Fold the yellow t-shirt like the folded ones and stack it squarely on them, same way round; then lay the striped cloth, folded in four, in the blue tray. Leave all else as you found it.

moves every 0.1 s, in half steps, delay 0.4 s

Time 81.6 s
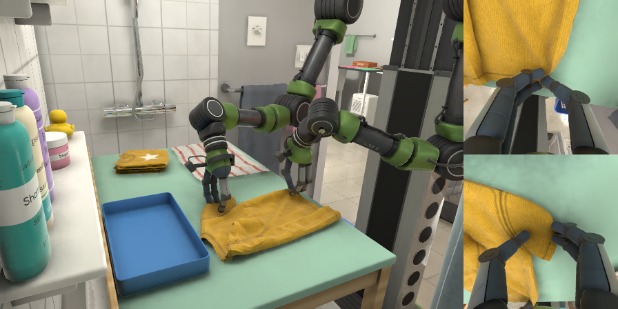C519 R496605442499600500454500589033t500474646i512525646m488525646e556556512 L551601456500600500447500585000t500508645i512497646m488497646e643568440

Ri500501501
Rm500501501
hold
hold
R503504501t500504500i500496500m500496500
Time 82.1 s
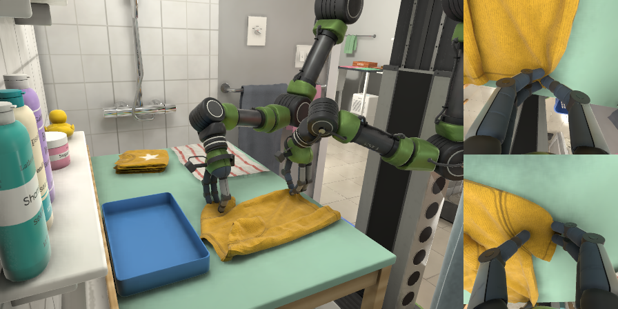C519 R496606442499600500454500589034t500474645i512524646m488525646e556556512 L551601456500600500447500585000t500508645i512497646m488497646e643568440

R504504498t500505500i500495500m500495500
R504504496
R506504495t500505500i500495500m500495500
R506504495t500505500i500496500m500496500
R506504495i500496500m500496500
R506504495t500505500i500496500m500496500
R504504496t500504500i500496500m500496500
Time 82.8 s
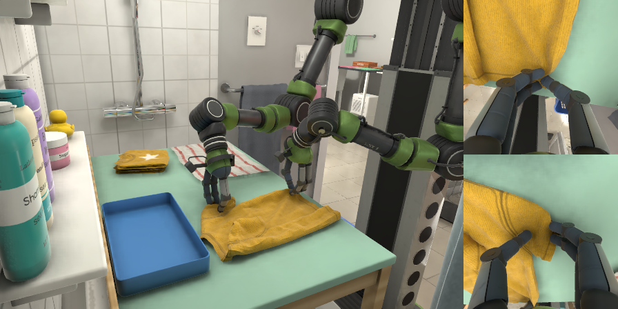C519 R496606441499600500454500589025t500478645i512521646m488520646e556556511 L551601456500600500447500585000t500508645i512497646m488497646e643568440

R504504496t500504500i500496500m500496500
R504504496t500504500i500496500m500496500
R505504493t500504500i500496500m500496500
R505504493t500504501i500496501m500496501
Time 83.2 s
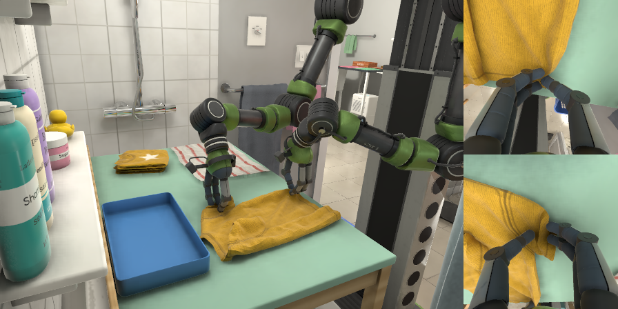C519 R497606440499600500454500589016t500483645i512516646m488516646e556556511 L551601456500600500447500585000t500508645i512497646m488497646e643568440

R505504493t500504501i500496501m500496501
R506506495t500504500i500496500m500496500
R506506495t500505500i500495500m500495500
R506504495t500505500i500495500m500495500
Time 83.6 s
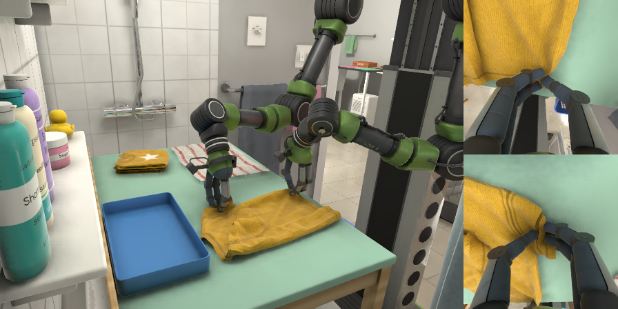C519 R497606439499600500455500589007t500488645i512512646m488512646e556556510 L551601456500600500447500585000t500508645i512497646m488497646e643568440

R506504495t500505500i500495500m500495500
Rt500506500i500494500m500494500
Rt500503499i500497499m500497499
R504506498t500516492i500487494m500487494
